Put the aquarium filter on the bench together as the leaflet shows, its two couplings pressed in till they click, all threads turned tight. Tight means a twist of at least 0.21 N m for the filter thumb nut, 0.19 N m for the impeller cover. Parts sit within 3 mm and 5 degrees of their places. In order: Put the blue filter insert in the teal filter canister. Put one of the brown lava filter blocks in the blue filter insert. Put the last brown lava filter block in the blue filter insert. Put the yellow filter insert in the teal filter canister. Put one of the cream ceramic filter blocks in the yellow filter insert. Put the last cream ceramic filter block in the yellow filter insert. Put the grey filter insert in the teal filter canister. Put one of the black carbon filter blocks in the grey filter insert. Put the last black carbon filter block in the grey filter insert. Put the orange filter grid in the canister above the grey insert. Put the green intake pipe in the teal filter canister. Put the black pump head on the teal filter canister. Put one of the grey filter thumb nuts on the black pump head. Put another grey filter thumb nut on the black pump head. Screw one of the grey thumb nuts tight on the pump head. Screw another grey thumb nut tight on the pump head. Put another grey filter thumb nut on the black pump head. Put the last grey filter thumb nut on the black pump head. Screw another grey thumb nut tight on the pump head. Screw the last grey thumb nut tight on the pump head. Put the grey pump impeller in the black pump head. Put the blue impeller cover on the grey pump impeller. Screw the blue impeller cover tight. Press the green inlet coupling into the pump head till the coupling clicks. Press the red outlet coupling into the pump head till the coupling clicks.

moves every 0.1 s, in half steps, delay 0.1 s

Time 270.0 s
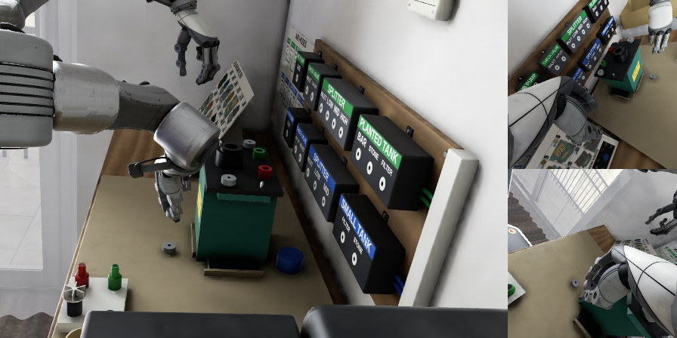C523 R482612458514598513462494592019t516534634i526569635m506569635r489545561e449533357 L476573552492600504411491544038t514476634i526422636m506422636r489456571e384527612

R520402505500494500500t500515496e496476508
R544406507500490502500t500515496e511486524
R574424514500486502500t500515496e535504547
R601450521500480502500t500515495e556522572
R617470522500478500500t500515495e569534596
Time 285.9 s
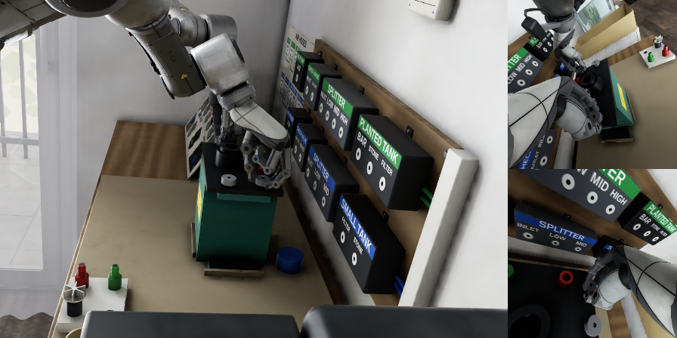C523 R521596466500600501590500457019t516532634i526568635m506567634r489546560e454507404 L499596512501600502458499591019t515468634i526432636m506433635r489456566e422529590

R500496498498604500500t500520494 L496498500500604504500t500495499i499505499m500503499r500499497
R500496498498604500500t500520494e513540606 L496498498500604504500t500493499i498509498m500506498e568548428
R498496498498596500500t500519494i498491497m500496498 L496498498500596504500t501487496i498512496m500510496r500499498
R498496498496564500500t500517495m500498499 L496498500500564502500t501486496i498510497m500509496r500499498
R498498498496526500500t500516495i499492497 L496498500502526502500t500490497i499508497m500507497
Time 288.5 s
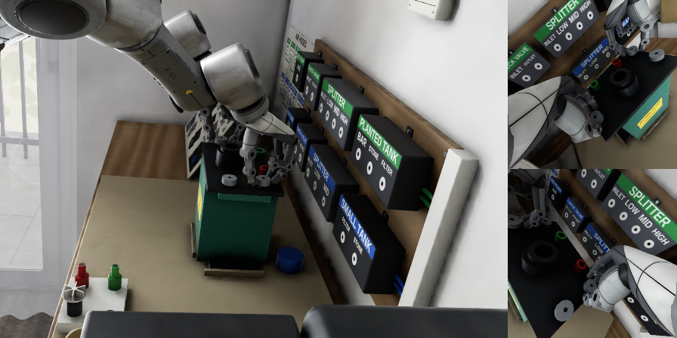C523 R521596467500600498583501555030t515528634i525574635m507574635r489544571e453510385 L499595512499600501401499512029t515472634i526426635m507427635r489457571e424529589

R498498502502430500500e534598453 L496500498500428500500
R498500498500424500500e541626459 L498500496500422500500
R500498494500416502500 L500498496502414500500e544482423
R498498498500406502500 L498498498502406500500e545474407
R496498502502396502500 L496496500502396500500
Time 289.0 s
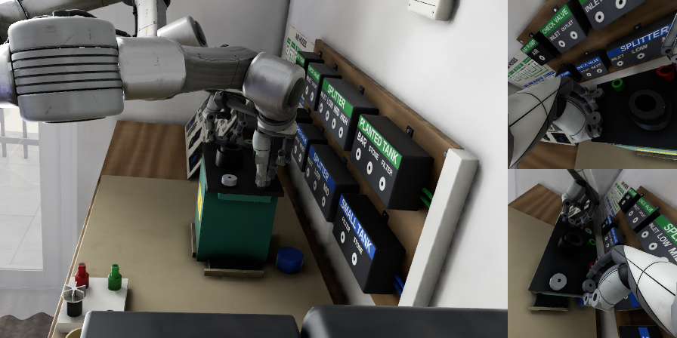C523 R522595466501600499516501599030t515528634i525574635m507574635r489544571e459532377 L499595512500600499424499435030t515473634i526426635m507427635r489457571e434526574

R494500504500394504500 L496500500502394500500e537476395
R496504504500402504500 L496504500502402500500e522454387
R494504504500428504500 L496500500502428500500e509456406
R492502502498466502500 L496496498502466500500
L496494500502490500500
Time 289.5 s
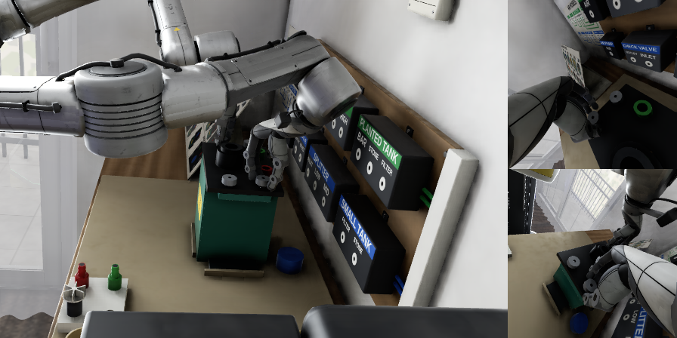C523 R522596466500600501439499579030t515528634i525574635m507574635r489544571e468546397 L499596512500600500495500400030t515472634i526426635m507427635r489457571e441516549

hold
hold
hold
L498500500
L498500500
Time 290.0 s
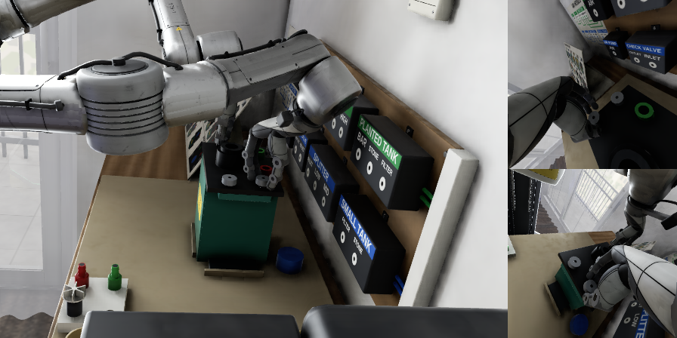C523 R521596466500600500438500579030t515528634i525574635m507574635r489544571e469546399 L499596512500600500496500400030t515472634i526426635m507427635r489457571e441515547

R496498502
L498500502
hold
hold
R496498500500502500500t500501500i500498500m500499500 Li499501500m500501500
Rt501504500i500495500m500495500 L496496500500502500500t501496500i499505500m500504500
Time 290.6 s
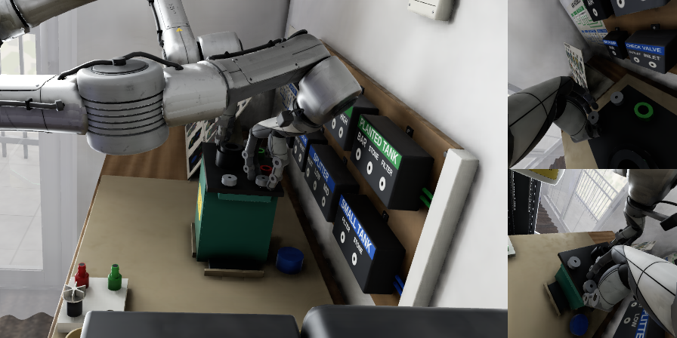C523 R521596466500600500438500579030t515528634i525574635m507574635r489544571e469546399 L499596512500600500496500400030t515472634i526426635m507427635r489457571e441516547

R496496500500504500500i500495500 L496496500500504500500
R498496500500510500500t500500501m500496500 L498498500498508500500t500501500i500505500m500504500
R498498502500534500500t500504499i500499499m500500499 L498498502498534500500t500496499i500500499m500501500
R496498502500564500500t501512496i499495498m499496497r500500497e484488431 L498498502500566498500t501489497i500503498m500503498r500499497
R496498500500590498500t502521493i499491497m499492496e473464413 L496498500500590498500t501483495i499505498m499505497r500500497
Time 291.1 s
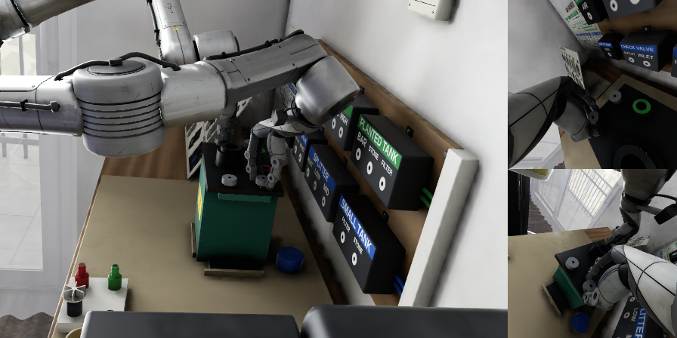C523 R521596467500600500449500586023t515530634i525569635m507569635r489544571e468546395 L499596512499600500484500401024t515471634i525432635m507431635r489457571e440515550

R496496500500604498500t501520494i499490497r500500497 L496498502500602500500t501482495i499506499m499506497r500500497e467502583
R496496502502600498500t501519494i498489497m500493498r500500497 L496498504498600500500t501482495i499506499m500508497r500500497
R496496502504592498500t501518494m500492497r500500497 L498498504498592498500t501482495m500509497r500500497
R496496502502586498500t501519494i498488496m500491497r500501497 L498498504498586498500t501481494i499509497m500511496r500500497e464520577
R496496502502580498500t501519494r500501497 L498498504498580500500t501480494r500499497
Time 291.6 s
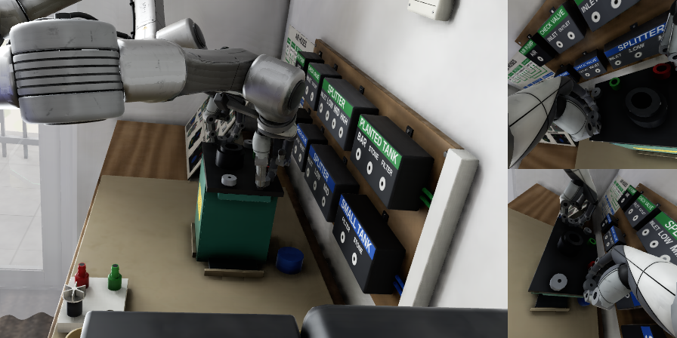C523 R521596466500600499535501594019t516533633i525569635m507568634r489544566e459530376 L499596511500600501413500450019t516468633i525433634m506431634r489456566e431516571

R496496502500576498500t501519494r500501497 L498498504498578500500t501480494i499508498m500510497r500499497
R496498502500582498500t501519494r500501497e501484520 L498498504498582500500t501480494r500499497
R496498502500592498500t501519494 L498498504498592500500t501480494r500499498e467512545
R498498502500594498500t501519494r500501498 L498498504498594500500t501480493e473494523
R498498502500586498500t501519494r500501499 L500498504498584500500t501480494r500498499
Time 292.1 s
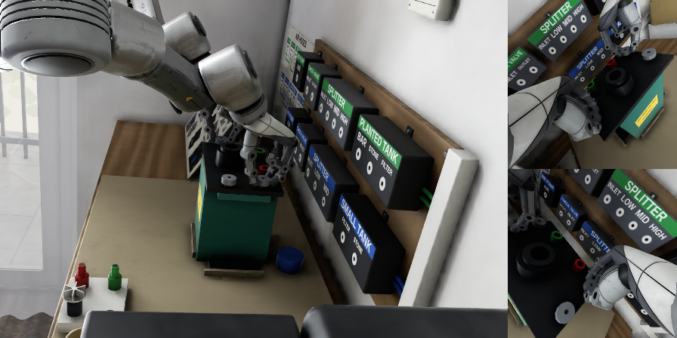C523 R521596466499600500591501541019t516533633i526568635m507568634r489545561e456519380 L498596511499600501404499528019t516468634i526434635m507432635r489455561e421520586

R498496502498576498500t501519494 L502498504498576500500t501480494m500510496
R498496500498574500500t501519494e514488576 L502498502498574500500t501480494i498508497e518550515
R498498500498580500500t501519494 L502500500498578500500t501480494e533606525
R500496502498584500500t501519494 L498500502498584500500t501480493e544620513
R500496502498592500500t501519494i498489497 L498498502500592502500t501480493
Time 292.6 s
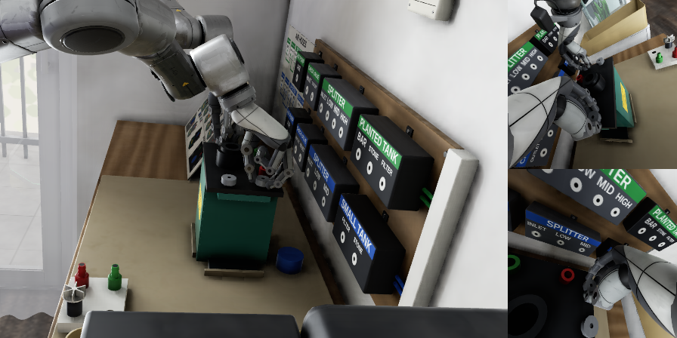C523 R521596466500600501594501466019t516533634i526568635m507567634r489546560e459516398 L499596511500600501449499586019t516468634i525434634m507432635r489453560e422529590

R498496500498604500500t501520494 L500500500500604502500t500481494
R498496500498604500500t501520494e511526610 L498500498500604502500t500482494
R498498502496596500500t501520493m500493497 L498498498500596502500t500482494
R496496502496568500500t501520493 L498498496500568502500t500482494
R498496502498530500500t500520493 L498498496502530502500t500482494i499509497
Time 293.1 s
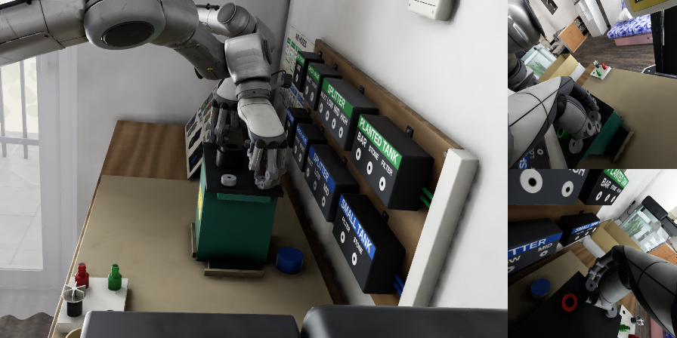C523 R521596466500600501530501405019t516532634i526567635m507567634r489546560e461520422 L499596512501600500538500593019t516467634i525433635m507431635r489453560e437547579

Rt500519494m499491497 L496498496502508502500t500482494
Rt500519494 Lt500482494
R498498500t500518494 Lt499488497i499505499m500507498
Rt500509498i499495499m500496499 Lt499494499i499502500m500503499
Rt500500499i500501500m501500500 L498498498500498500500t500499500i500499500m500499500
